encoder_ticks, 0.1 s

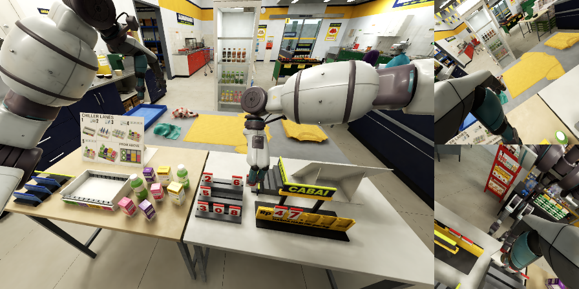R joints 131 26 -113 101 -47 88 60, 568 -33 241, 8 2 -100, -99 -8 -8, 3, tips 22 45 153, 30 69 154, 6 68 155. L joints 90 55 -27 107 63 -105 31, 700 380 479, 0 0 -100, -100 0 0, 119, tips 22 14 152, 30 -130 154, 6 -130 154. Torso joints 483. Base. Camera 199 18 641, 78 18 -60, 22 -98 0
3535,2345,764,3200,1515,3046,2732,3,22,45,153,30,69,154,6,68,155,3071,2676,1738,3267,2769,852,2399,119,22,14,152,30,-130,154,6,-130,154,483,0,0,2048

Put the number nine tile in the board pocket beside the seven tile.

3547,2421,742,3245,1495,3063,2705,0,23,61,148,29,59,150,6,60,152,3069,2676,1737,3268,2769,852,2400,119,22,14,152,30,-130,154,6,-130,154,484,0,0,2048
